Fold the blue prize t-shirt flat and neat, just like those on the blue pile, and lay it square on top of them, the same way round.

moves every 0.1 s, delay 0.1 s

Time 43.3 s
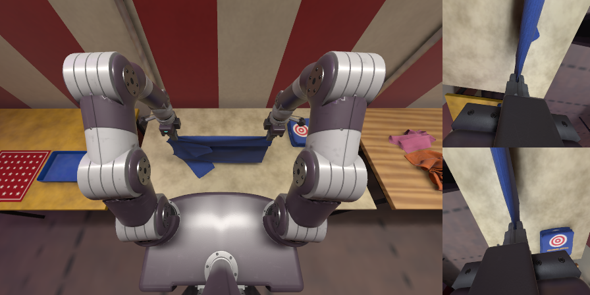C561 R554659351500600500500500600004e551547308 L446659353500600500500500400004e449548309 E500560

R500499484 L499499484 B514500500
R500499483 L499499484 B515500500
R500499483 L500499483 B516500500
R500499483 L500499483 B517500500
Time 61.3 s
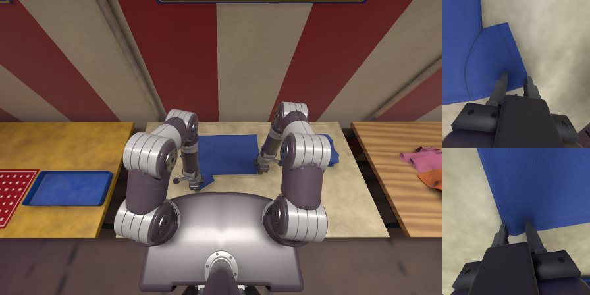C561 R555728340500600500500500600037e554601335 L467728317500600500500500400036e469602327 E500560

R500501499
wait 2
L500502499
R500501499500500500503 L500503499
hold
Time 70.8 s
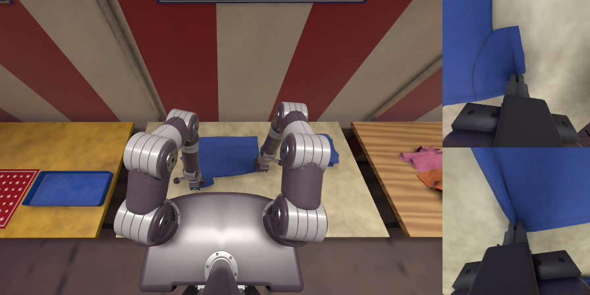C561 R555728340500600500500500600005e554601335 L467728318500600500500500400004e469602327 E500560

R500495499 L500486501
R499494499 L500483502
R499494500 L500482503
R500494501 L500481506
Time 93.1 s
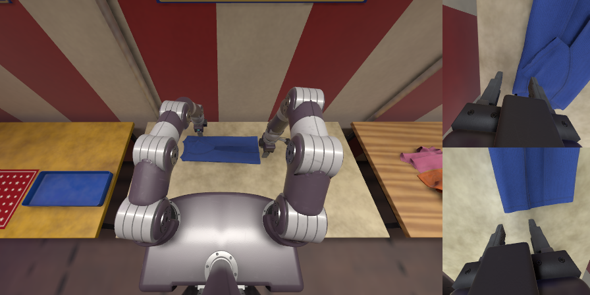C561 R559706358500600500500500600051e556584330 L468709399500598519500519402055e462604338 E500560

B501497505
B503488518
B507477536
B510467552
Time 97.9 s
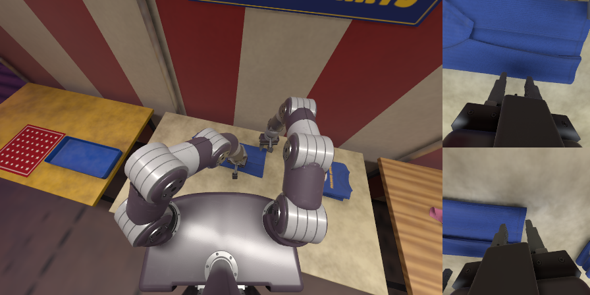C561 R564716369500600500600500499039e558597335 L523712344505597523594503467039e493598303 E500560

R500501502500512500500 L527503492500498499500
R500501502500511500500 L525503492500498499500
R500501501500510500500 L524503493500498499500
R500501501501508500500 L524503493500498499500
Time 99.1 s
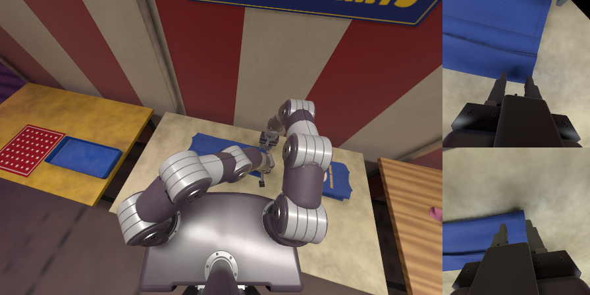C561 R564717371500600500596500474039e559600336 L552717336506597523596501473039e508610297 E500560

L506500497
hold
hold
hold
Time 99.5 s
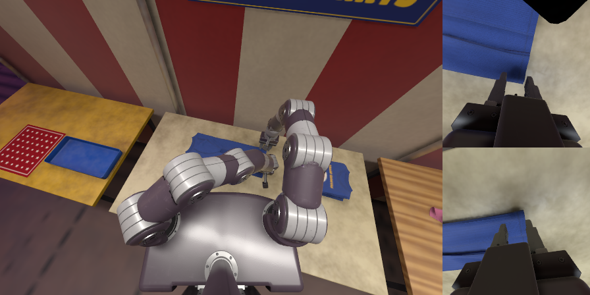C561 R564717371500600500596500474039e559600336 L555717336506597523596500473039e509612297 E500560

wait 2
L499500500
hold
L498499500
hold
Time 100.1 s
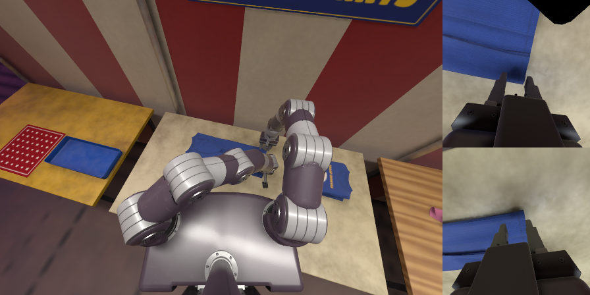C561 R564717371500600500596500474039e559600336 L555717336506597523596500473039e509612297 E500560

hold
R499502499 L499502499
R499506499 L499506499
R499510499 L499509499
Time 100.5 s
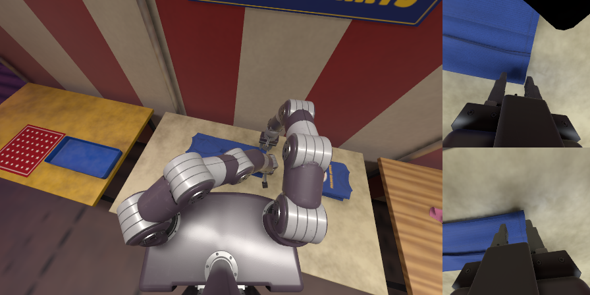C561 R564718371500600500596500474039e559600336 L555718336506597523596500473039e509612297 E500560

R499512499 L499510499
R498512500 L499511499
R498512500 L499510499
R499511499 L499509499
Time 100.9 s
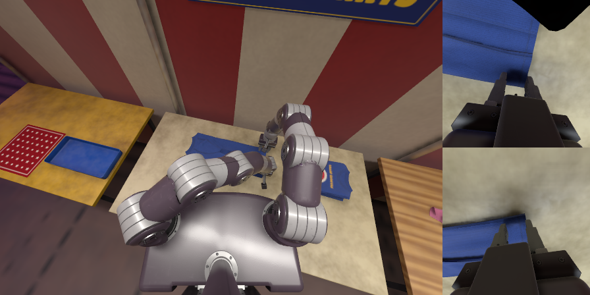C561 R564723371500600500596500474039e559605336 L555723336506597523596500473039e510616297 E500560

R499508499 L499507499
R499504499 L499504499
L500500499500500500497
R499499499 L499499499500500500509
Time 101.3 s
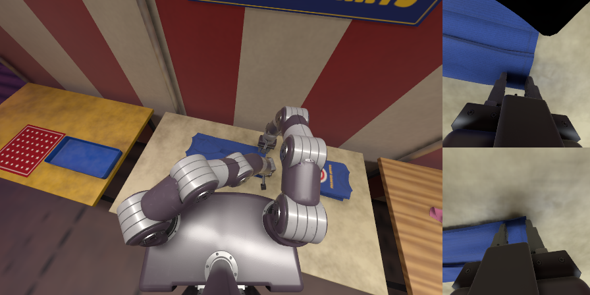C561 R564727371500600500596500474039e558609337 L555725336506597523596500473039e510619297 E500560

hold
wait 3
R499500499 L499500499
R499501499 L499501499
R499501499
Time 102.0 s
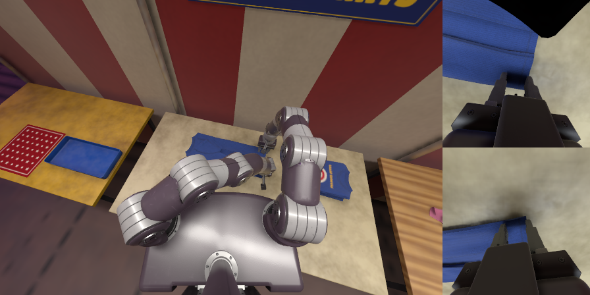C561 R564727371500600500596500474039e559609337 L555726336506597523596500473038e510620297 E500560

L499500499
hold
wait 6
R498501499 L499500499
R498502499 L499501499
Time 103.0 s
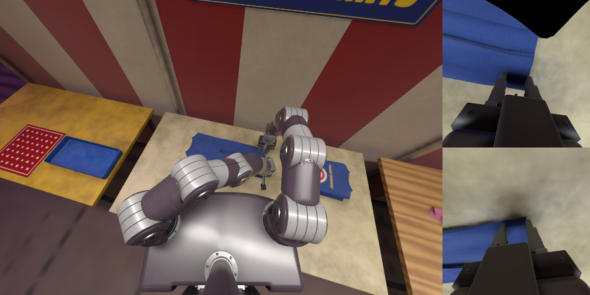C561 R564727371500600500596500474039e559609337 L555726336506597523596500473038e510620297 E500560

L499501499
hold
hold
R499502499
R499503498
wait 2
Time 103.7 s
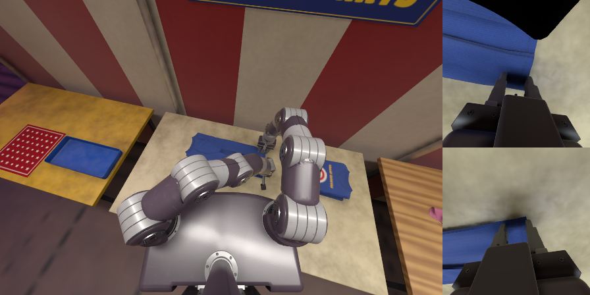C561 R564728372500600500596500474039e558610337 L555726336506597523596500473038e510621298 E500560

R499502499499500500492 L499501499500500500492
hold
R499502498500500500500
hold
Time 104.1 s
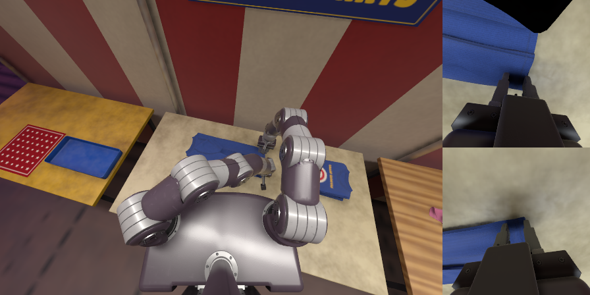C561 R564728372500600499597500474031e558610337 L555726336506597523596500474030e510621298 E500560

R499502498500500500496 L499500499500500500496
hold
hold
R499502499500500500493 L498501500500500500495
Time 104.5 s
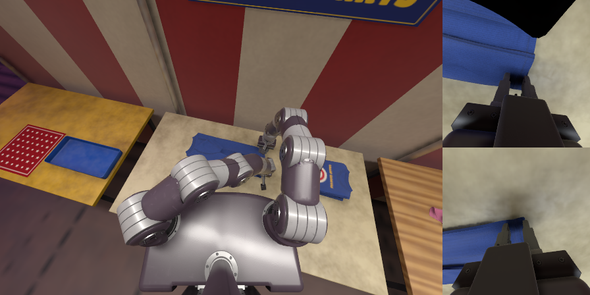C561 R564728372500600500597500474028e558610337 L555726336507597523596500474027e510620297 E500560

hold
hold
hold
R499503498500500500495 L499501499500500500494
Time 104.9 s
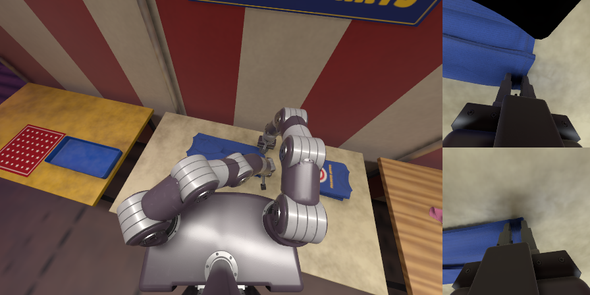C561 R564728372500600500597500474022e558610337 L555726336507597523596500473022e510620298 E500560

hold
hold
hold
R499502498499501500493 L499501500500500501495
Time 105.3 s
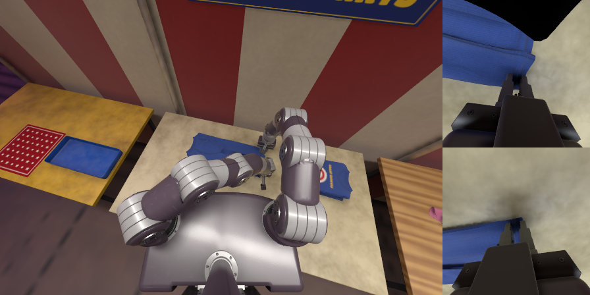C561 R564728372500600500597500474018e558610337 L555726336507597523596500473016e510620298 E500560

hold
R500503498500500500500
hold
R499503498500500500495 L499501499501500500495
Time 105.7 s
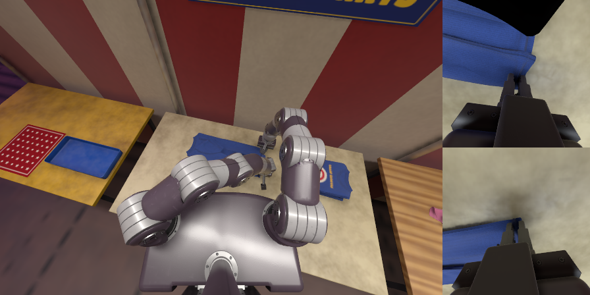C561 R564728372500600500596500473012e558610337 L555726336506597523596500473012e510621298 E500560

hold
hold
hold
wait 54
R501498498 L500497499
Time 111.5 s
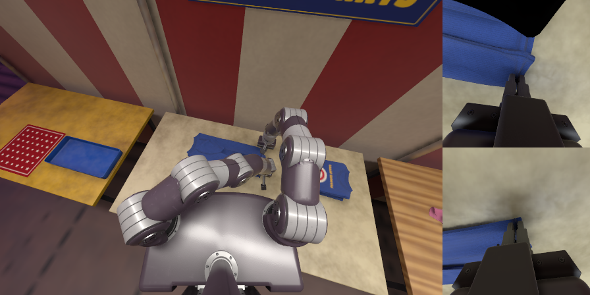C561 R564728372500600500596500474008e558610337 L555726336506597524596501473007e510621297 E500560

R502493497 L501492499
R503488497 L503488498
R504484498 L504485497
R505482497 L505482497
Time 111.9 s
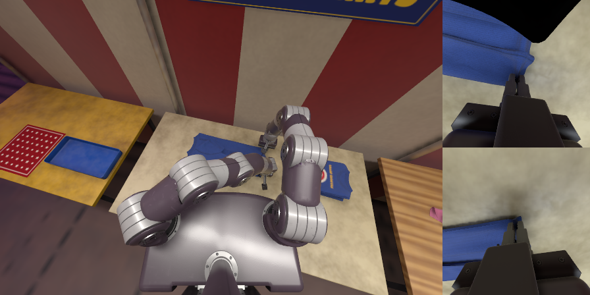C561 R565725370500600500596500474008e559607336 L556723335506597524596501473007e510618296 E500560

R506481498 L506481498
R507480498 L506480498
R507479497 L508479498
R508478496 L509478497
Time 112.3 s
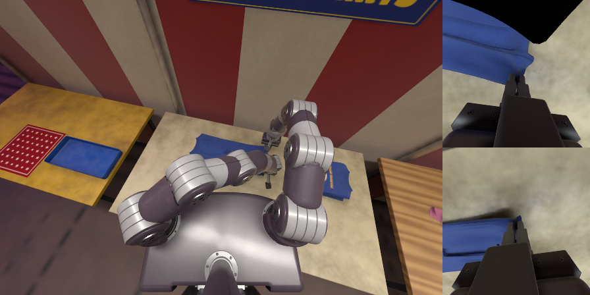C561 R568717370500600500596500474008e561600335 L559715335506597524596501473007e511613296 E500560

R509477496 L509478496
R510477496 L510477496
R510477496 L510476496
R510477496 L510476496
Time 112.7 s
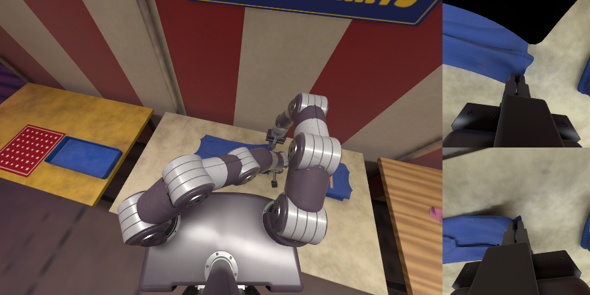C561 R572708369500600500596500474008e563592333 L563706334506597524596500473007e512607295 E500560

R510476496 L510477496
R509476496 L509477496
R508476497 L508476497
R507477497 L506477497
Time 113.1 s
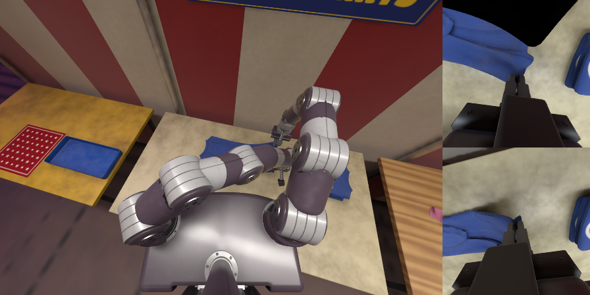C561 R576698368500600500596500474008e565584330 L567696332506597524596500474007e513601293 E500560

R506478497 L506478497
R505479497 L505480497
R505480497 L505480498
R504482498 L504482498
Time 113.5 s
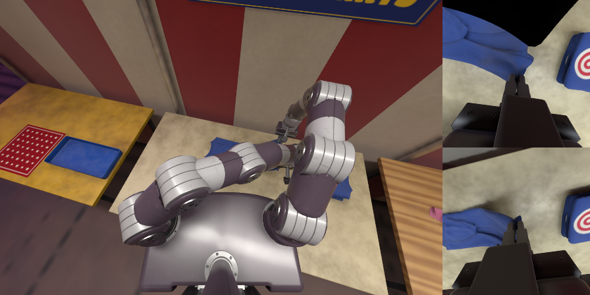C561 R579691367500600500596500474008e566577327 L570689332506597524596500474007e513596292 E500560

R503484498 L503484498
R502486498 L502486498
R502488498 L502489498
R501492499 L501493499
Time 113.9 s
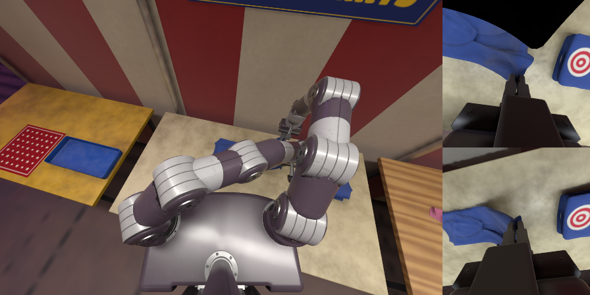C561 R581684366500600500596500474008e567572325 L572682331506597524596501474007e513592291 E500560

hold
hold
hold
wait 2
R501494498 L501494498
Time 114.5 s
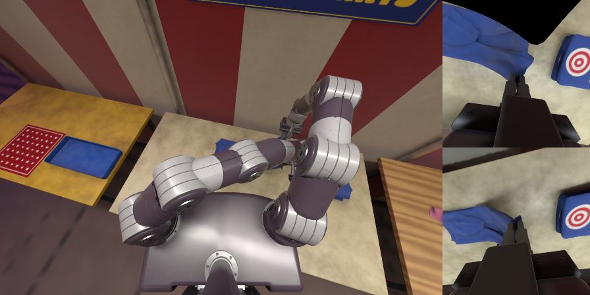C561 R581682366500600500596500474008e567571324 L572681331506597524596501474007e513592291 E500560

R504489497 L504489497
R504486498e502497497 L504486497e503491500
R502486498e501493496 L502486498
R498486499 L498486500
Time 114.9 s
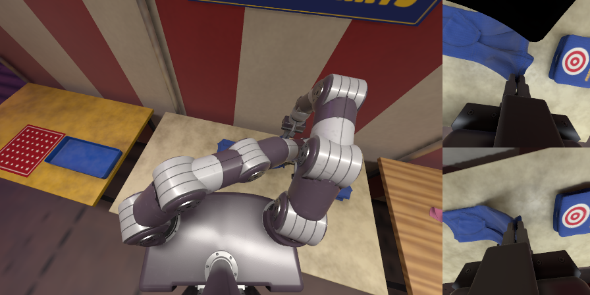C561 R583679366500600500596500474008e567569323 L574677331506597524596501474007e514590291 E500560

R494487501 L494487501
R487490503 L486491503
R481493505 L481494505
R477498506 L478498505499500499500
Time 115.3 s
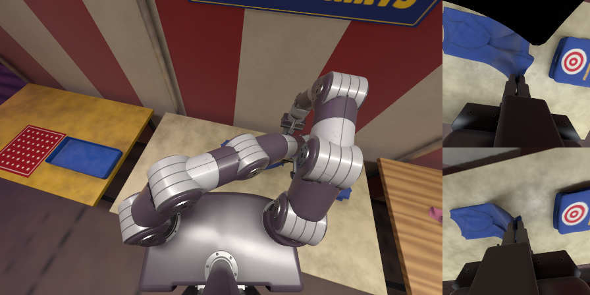C561 R579675367500600500596500474008e565567322 L570673332506597524596500474007e512585291 E500560

R477501506 L478501505499500498500
R477504506 L477504506499499498500
R477506506 L477506506500499498500
R477508506 L477508506500500498500
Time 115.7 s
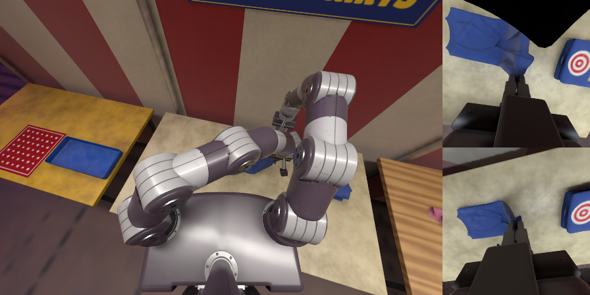C561 R571676370500600500596500474008e560567323 L561675335508597522597498474007e507581293 E500560

R476509506 L477509505499500498500
R476510506 L477510505499500498500
R476512506 L477512506500500498500
R477513506 L478513506500500498500
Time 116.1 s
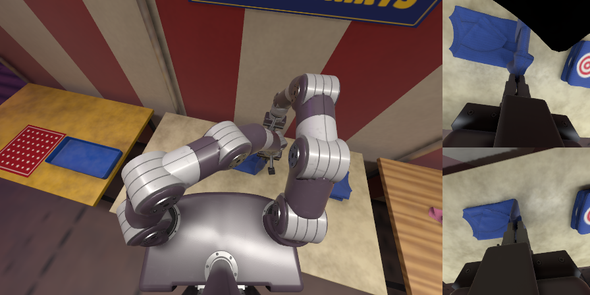C561 R561681373501600500596499474008e555571326 L553679338512597522596494474007e502579295 E500560

R478514505 L478514505499500498500
R479515505 L478515504499500498500
R479515505 L479515505500500498500
R479515505 L480516505500500498500
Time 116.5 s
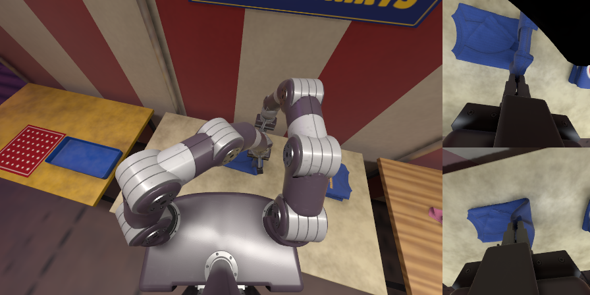C561 R552687376501600500596499474008e550576330 L544686340515597521596491474007e498580298 E500560

R480516505500500501500 L481516505500500498500
R481516505 L481516504500500498500
R482516505 L482516504500500498500
R483516504 L483516503500500498500
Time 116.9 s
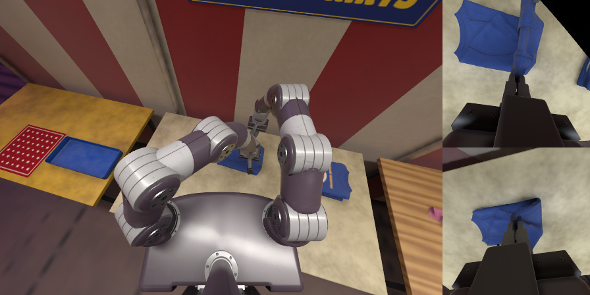C561 R545694378500600499596500474008e546583333 L536693343517596520596488474007e495582301 E500560

R484515503 L484515503500500498500
R484514503 L485514503
R485514503 L486514503499500499500
R486513503 L488514502499500498500
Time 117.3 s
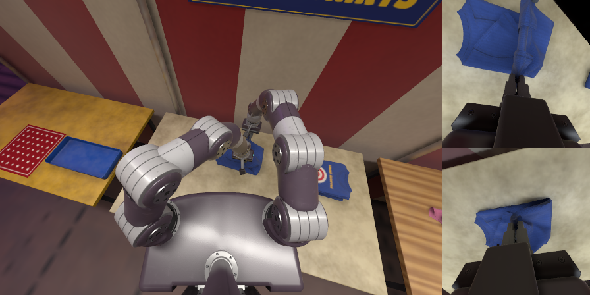C561 R538701380500600499596500474008e542589335 L530699344519596520596486474007e493586304 E500560

R488512503 L489513502e495510507
R489511502 L490511502500500498500e494508506
R490510501e497508502 L490510501e493510502
R492509501 L492508501
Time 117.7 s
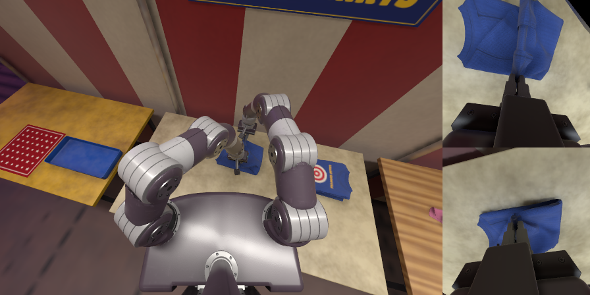C561 R533706381500600499596500474008e539594336 L526704346522596519595484474007e490589307 E500560

R493507501 L493506501500500499500
L496504500
hold
R499499499
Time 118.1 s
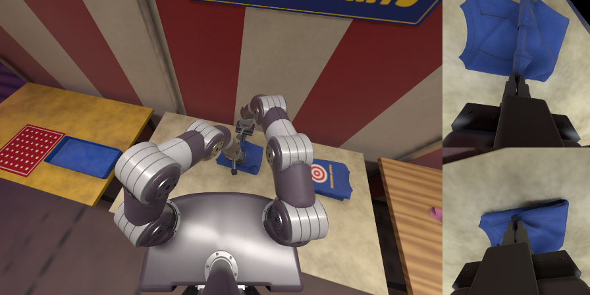C561 R532708382500600499596500474008e537597337 L524706346523596519595483474007e488592306 E500560

hold
hold
hold
R497500500 L496501500
R494502501 L492502501
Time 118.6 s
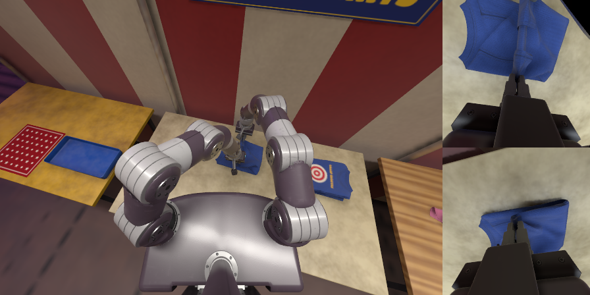C561 R531708382500600500596500474008e537597337 L523706346523596519595483474007e488592307 E500560

R492504501 L489504502
R491506502 L488505502
R489507502 L487506502
R488508502 L486507503
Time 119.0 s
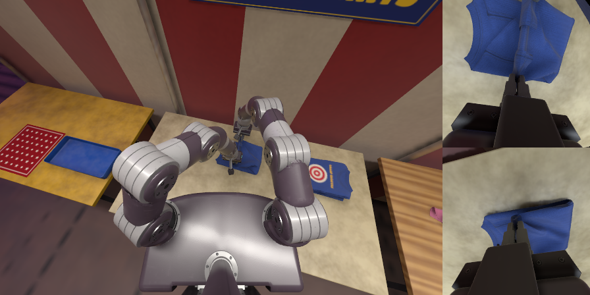C561 R529710383500600499596500474008e535600338 L520708347523596519595483474007e485594307 E500560

R488509502 L485509503
R489510502 L485510503
R489511502 L486511502
R489511502 L487512502
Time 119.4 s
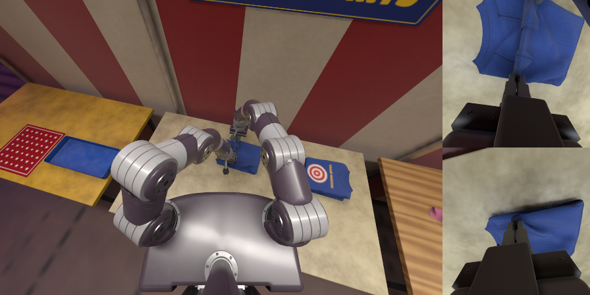C561 R523715384500600499596500474008e533605338 L513713349523596519595483474007e481598307 E500560

R490511502 L488512502
R491511501 L488512502
R492510500 L490511501
R493509501 L491510501
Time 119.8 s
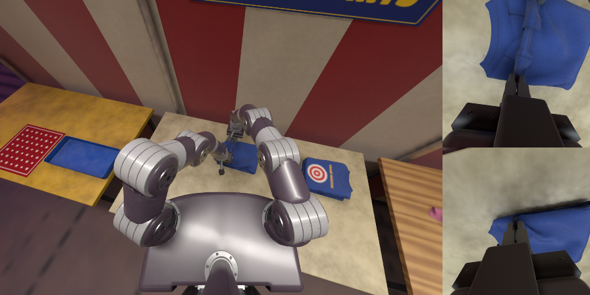C561 R519720385500600499596500474008e530612338 L508718350522596519595483474007e478603307 E500560

R494507501 L493509501e497507505
R496506500 L494507500
R498503500 L497503500
hold
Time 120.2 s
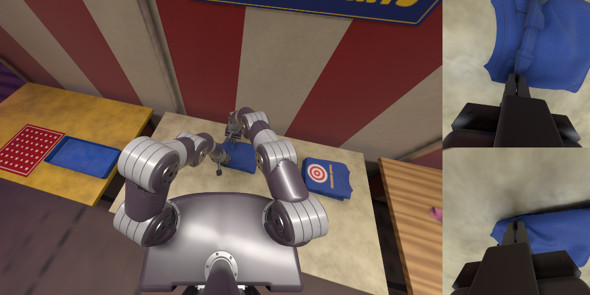C561 R517723386500600499596500474008e529616338 L506722351522596519595483474007e476607308 E500560

hold
hold
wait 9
R500499499500500500510 L499499499500500500511
hold
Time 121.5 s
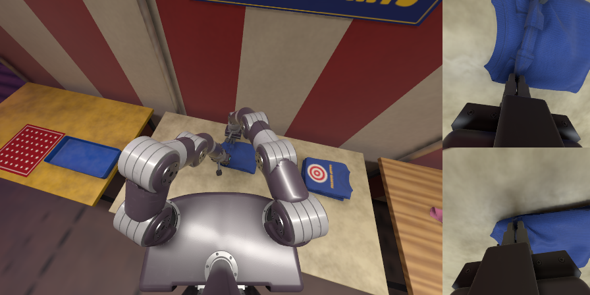C561 R517723386500600500596500474008e529617338 L506722351522596519595483474007e476607308 E500560

hold
hold
R500498499500500500512 L500499499500500500512
L500498499
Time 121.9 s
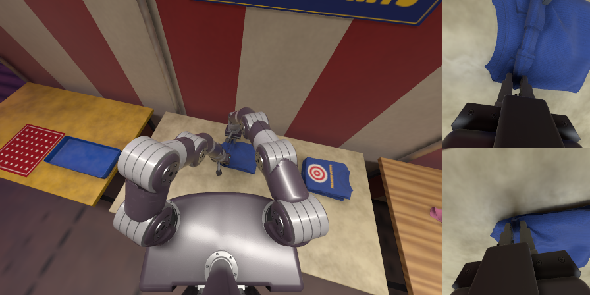C561 R517723386500600499596500474018e529617338 L506722351522596519595483474018e476607308 E500560

R500497499501500500512 L500497499500500500512
R500497499 L500496499
R500496499500500500510 L500496499500500500510
L500496499
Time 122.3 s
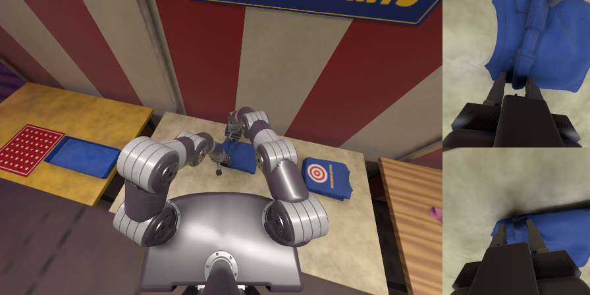C561 R517723386500600500596500474042e529616338 L506721351522596519595483474042e476606308 E500560

R500497499500500500503 L500496500501500500503
hold
R500497499 L500498499
R500498499
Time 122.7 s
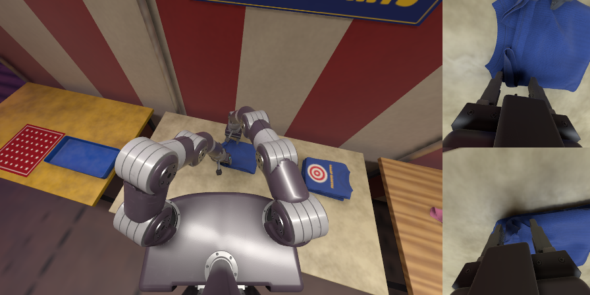C561 R517722386500600500596500474055e529615338 L506720351522596519595483474055e476605308 E500560

hold
hold
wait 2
R499500499 L498502499501500505500
R498502500 L498504500502500509500
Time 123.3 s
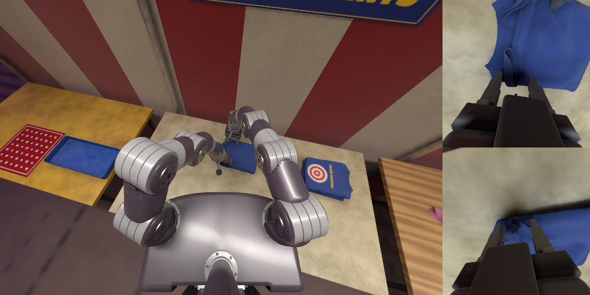C561 R517722386500600500596500474055e529615338 L506719351522596519595483474055e476605308 E500560

R497503500 L499504502503500510500
R496502500 L496503501503500509500
R493501501 L492501499502500507500
R491500501500500500496 L489499500501500504497
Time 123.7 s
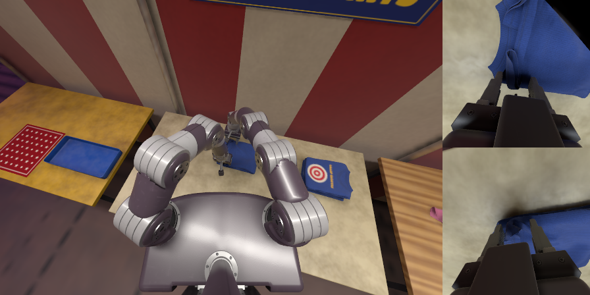C561 R516723386500600500596500474055e528617338 L505721352511597522596495474055e488600320 E500560

R490499500 L489498501
R490498500500500500496 L489498502501500500496
R490498501 L489498502
R491498501500500500494 L489499502500500500495
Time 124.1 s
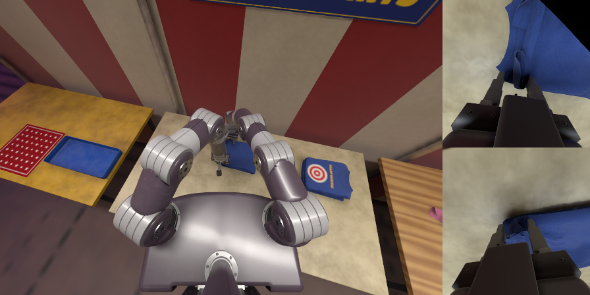C561 R513723387500600499596500474047e526619337 L501721353507597524596500474048e488598323 E500560

R491498501 L490499502
R492499501501500500496 L490499502500500501495
R493500500501500500497 L490499501
R494499500500500500497 L491500501500500500496
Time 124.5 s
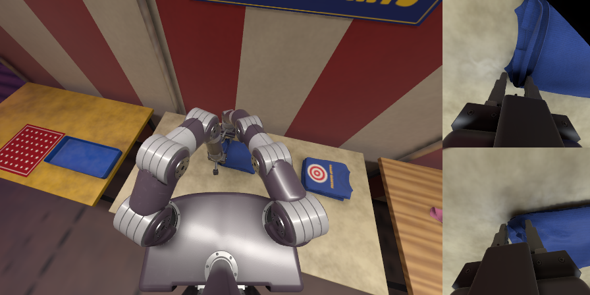C561 R509723388500600499596500474037e524621336 L497721353507597523596500474038e484598324 E500560

R495499500 L493500501
R496500499 L494499501
hold
R499499499
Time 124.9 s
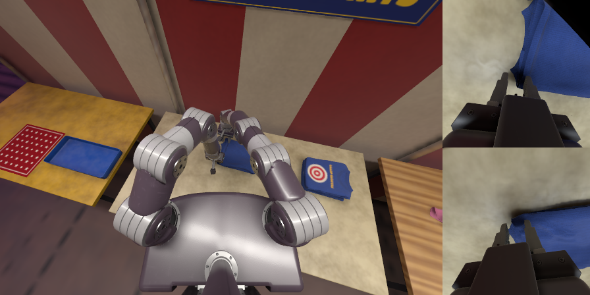C561 R507723388500600499596499474034e523623336 L493722355507597523596500473034e482599324 E500560

hold
hold
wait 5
L501500499
hold
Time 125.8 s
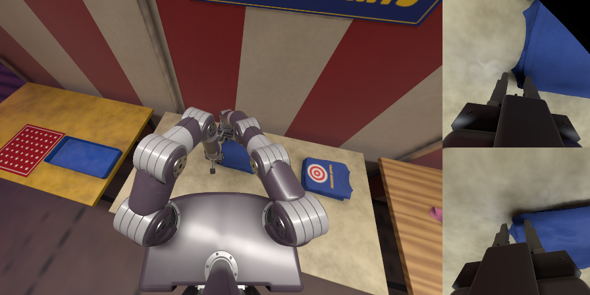C561 R506723388500600500596500474034e523623336 L493721355506597523596500474034e482598324 E500560

hold
hold
R502495498500500500505 L502495498500500500505
R504491497500500500512 L506491498500500500512
R508490497500500499500 L512491498500500499500
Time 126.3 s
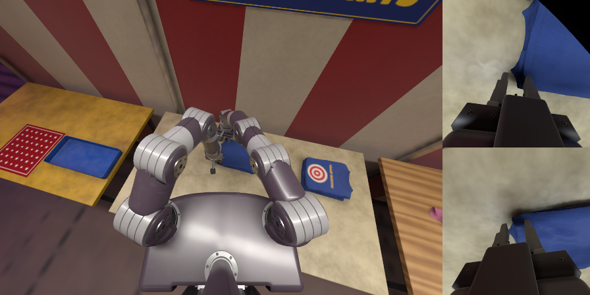C561 R507723388500600499596500474034e523622336 L493722355506597523596500474034e482598324 E500560

R511493495500500497504 L516493497499500497504
R512496495499500496500 L517497497499500496500
R511499496499500497500 L515500497499500497500
R508504497499500498500 L510504497
